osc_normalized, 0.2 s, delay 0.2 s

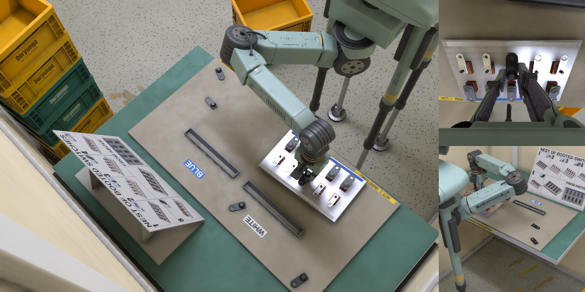R 582 131 72, 0 0 -100, 3 -100 0, 22. Base. Camera 1084 375 1376, -27 -35 -90, -68 73 -8

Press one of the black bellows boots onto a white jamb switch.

[-0.002, -0.004, -0.022, 0.000, 0.000, 0.000, 0.80, 0.000, 0.000, 0.000]
